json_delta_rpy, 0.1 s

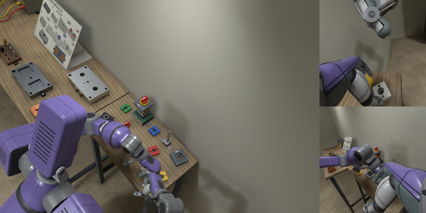R 353 -207 203, -38 54 -76, 82 58 0, 42, tips 15 8 124, 16 86 125, 6 43 74, -10 40 66. L 451 -173 65, -12 -8 -99, -59 81 0, 41, tips 15 -8 125, 15 -86 126, 6 -43 74, -10 -40 66. Base. Camera 52 -519 1310, 45 40 -80, 75 -66 9

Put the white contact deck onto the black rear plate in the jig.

{"right": {"grip": 0.44}, "left": {"position": {"x": -0.7, "y": 0.0, "z": -4.6}}}
